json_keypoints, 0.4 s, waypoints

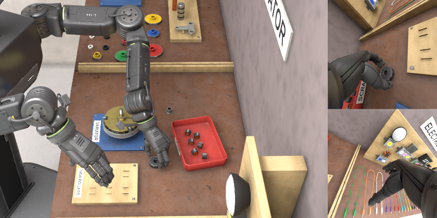R 561 -308 342, 0 0 -100, 100 0 0, 81, tips 13 -10 103, 18 89 104, 3 90 105, -11 90 102, -24 88 86. L 579 23 22, 0 0 -100, -90 43 0, 49, tips 13 -8 104, 20 -70 105, 6 -70 105, -8 -34 55, -18 -33 50. Base. Camera 979 -905 1235, -27 66 -70, 92 39 1
{"right": {"points": [561.4, -307.8, 461.5, 510.7, -307.7, 341.7, 611.3, -307.8, 341.4], "thumb": [12.5, -10.4, 103.3], "index": [17.7, 89.0, 104.3], "middle": [3.3, 89.6, 105.3], "ring": [-10.5, 89.9, 102.2], "little": [-23.7, 87.8, 85.8]}, "left": {"points": [579.8, 22.6, 142.5, 548.2, 37.8, 22.6, 610.6, 8.2, 22.3], "thumb": [12.7, -8.3, 104.4], "index": [19.6, -69.9, 105.1], "middle": [5.6, -70.0, 105.0], "ring": [-8.0, -34.1, 55.1], "little": [-17.5, -33.0, 50.2]}, "base": [0.0, 0.0, 0.000]}

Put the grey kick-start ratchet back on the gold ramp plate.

{"left": {"points": [580.1, 22.6, 134.0, 548.6, 37.9, 14.1, 611.0, 8.2, 13.9], "thumb": [12.7, -8.3, 104.5], "index": [19.6, -70.0, 105.1], "ring": [-8.0, -34.0, 54.5], "little": [-17.3, -33.0, 50.4]}, "base": [0.0, -0.1, 0.000]}
